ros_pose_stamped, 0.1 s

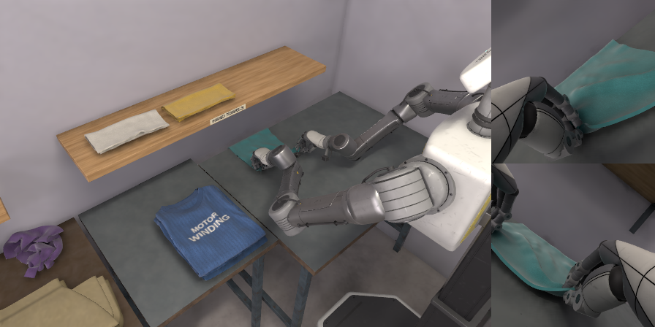R 710 -167 35, 46 4 -89, 88 7 46, 0, tips 19 50 132, 26 63 136, 7 54 133, -11 53 131. L 751 30 14, 20 -3 -98, -97 11 -20, 1, tips 18 -47 131, 25 -64 134, 7 -64 134, -11 -63 131. Base. Camera -128 865 1139, 57 -48 -67, -64 -77 0
right_pose: {position: {x: 0.7096, y: -0.1669, z: 0.0351}, orientation: {x: 0.658, y: 0.714, z: 0.177, w: 0.160}}
right_gripper: {position: 0.0000}
right_thumb: {thumb_x: 0.0186, thumb_y: 0.0498, thumb_z: 0.1325}
right_index: {index_x: 0.0258, index_y: 0.0629, index_z: 0.1364}
right_middle: {middle_x: 0.0066, middle_y: 0.0543, middle_z: 0.1327}
right_ring: {ring_x: -0.0112, ring_y: 0.0531, ring_z: 0.1313}
left_pose: {position: {x: 0.7513, y: 0.0304, z: 0.0143}, orientation: {x: -0.664, y: 0.741, z: -0.078, w: 0.067}}
left_gripper: {position: 0.0013}
left_thumb: {thumb_x: 0.0182, thumb_y: -0.0467, thumb_z: 0.1307}
left_index: {index_x: 0.0247, index_y: -0.0643, index_z: 0.1345}
left_middle: {middle_x: 0.0066, middle_y: -0.0640, middle_z: 0.1336}
left_ring: {ring_x: -0.0110, ring_y: -0.0628, ring_z: 0.1315}
base: {forward: 0.0000, left: 0.0000, turn_left: 0.000}

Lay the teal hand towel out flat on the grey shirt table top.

right_pose: {position: {x: 0.7098, y: -0.1670, z: 0.0348}, orientation: {x: 0.658, y: 0.714, z: 0.177, w: 0.160}}
right_thumb: {thumb_x: 0.0195, thumb_y: 0.0652, thumb_z: 0.1253}
right_index: {index_x: 0.0224, index_y: 0.0466, index_z: 0.1301}
right_middle: {middle_x: 0.0065, middle_y: 0.0526, middle_z: 0.1319}
left_pose: {position: {x: 0.7538, y: 0.0305, z: 0.0125}, orientation: {x: -0.663, y: 0.739, z: -0.093, w: 0.080}}
left_gripper: {position: 0.0000}
left_thumb: {thumb_x: 0.0182, thumb_y: -0.0558, thumb_z: 0.1269}
left_index: {index_x: 0.0237, index_y: -0.0556, index_z: 0.1316}
left_middle: {middle_x: 0.0066, middle_y: -0.0595, middle_z: 0.1326}
left_ring: {ring_x: -0.0110, ring_y: -0.0615, ring_z: 0.1315}
base: {forward: 0.0001, left: -0.0002, turn_left: 0.000}
